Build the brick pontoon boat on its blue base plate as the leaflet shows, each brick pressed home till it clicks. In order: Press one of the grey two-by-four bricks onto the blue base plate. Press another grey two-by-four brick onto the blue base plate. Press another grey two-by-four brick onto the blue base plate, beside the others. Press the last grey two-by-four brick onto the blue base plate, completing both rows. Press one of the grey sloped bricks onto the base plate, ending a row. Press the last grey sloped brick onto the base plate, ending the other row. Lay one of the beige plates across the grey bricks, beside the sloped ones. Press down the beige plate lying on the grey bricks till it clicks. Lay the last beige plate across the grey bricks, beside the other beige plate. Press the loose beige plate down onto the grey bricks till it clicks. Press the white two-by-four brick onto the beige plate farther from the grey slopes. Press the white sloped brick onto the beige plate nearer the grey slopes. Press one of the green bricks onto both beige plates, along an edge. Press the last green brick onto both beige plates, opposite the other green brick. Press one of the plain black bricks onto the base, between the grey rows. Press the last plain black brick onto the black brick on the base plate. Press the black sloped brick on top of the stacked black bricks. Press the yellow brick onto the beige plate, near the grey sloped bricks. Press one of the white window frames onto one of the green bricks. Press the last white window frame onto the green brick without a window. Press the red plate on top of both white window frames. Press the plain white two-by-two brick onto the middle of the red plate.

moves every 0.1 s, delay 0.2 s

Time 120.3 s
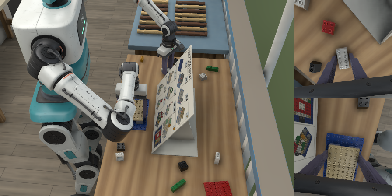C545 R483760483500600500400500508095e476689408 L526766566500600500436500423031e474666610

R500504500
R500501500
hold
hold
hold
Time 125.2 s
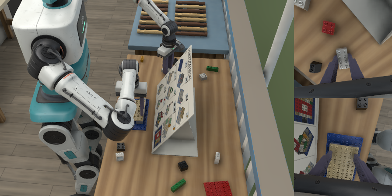C545 R483758483500600500400500508069e477688409 L526766566500600500436500423030e474666610

R500491500 L500492500
R501480499 L491487503500499500500
R503468497 L475486508500498500500
R508460492 L463486506500496500500
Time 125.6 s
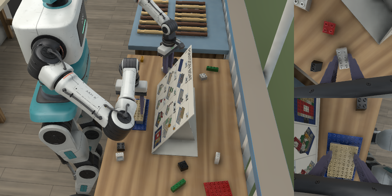C545 R483755483500600500400500508069e477687408 L526764566500600500436500423030e474666610

R514457485 L457485496500493501500
R521460478 L458486484500492501500e490490512
R527466473 L462488472500491501500
R531471470 L468491463500491501500
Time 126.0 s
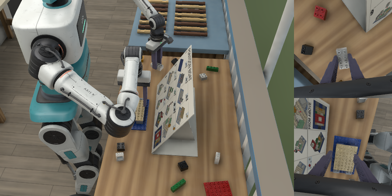C545 R488737478500600500400500508069e479679405 L509757566501600500442501418030e466662620

R533475467 L474493457500492501500
R532479468 L478495454499492501500
R530481470 L482496453499491501500
R525483475 L485498452500491500500e524505465
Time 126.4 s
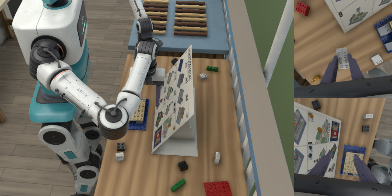C545 R501724465500600500400500508069e476670396 L496753550500600501454501411030e469660617

R519486482 L487499451500492500500e524505459
R511490489 L489499450499491500500e521507457
R504496495 L490500450499491500500
R501499499 L492500450499492500500
